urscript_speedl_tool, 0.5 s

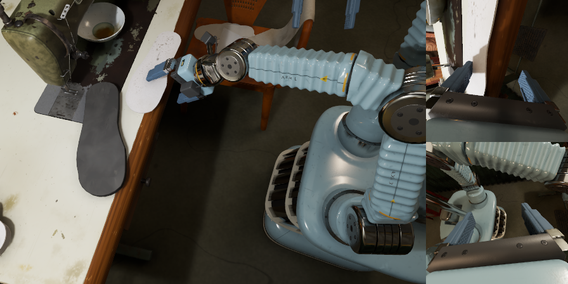R 227 434 455, -1 68 -74, -99 7 9, 94. L -107 615 421, -73 66 16, 65 75 -14, 94. Camera 1351, 1 92 40, 100 -1 0

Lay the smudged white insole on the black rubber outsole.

speedl(in_tool([0.000, 0.000, 0.000, 0.00, 0.00, 0.00]), a=5) # right
rq_move(0) # right
speedl(in_tool([0.002, -0.010, -0.023, 0.16, 0.00, 0.00]), a=5) # left
rq_move(0) # left
